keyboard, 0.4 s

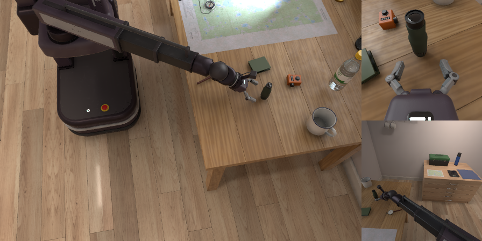R 284 1089 625, 82 54 -18, -21 1 -98, 70. Camera 1120, -2 91 42, 100 2 0

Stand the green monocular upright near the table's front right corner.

> d31 f13 s3 i1 j4
